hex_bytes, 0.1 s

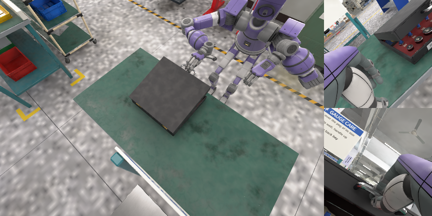R 167 758 642, -57 51 -65, -33 -86 -38, 0, tips 15 42 123, 22 50 125, 4 50 124, -13 46 121. L 490 726 541, -12 99 -8, 81 14 56, 26, tips 15 -26 124, 21 -67 125, 4 -67 125, -13 -68 122. Base. Camera 919, -1 89 45, 100 1 0

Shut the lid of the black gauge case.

7FE7798237E1802804FFF800800800800800800800800800800800800800800800800800800B9A800800800800800800800800800800800800800800800
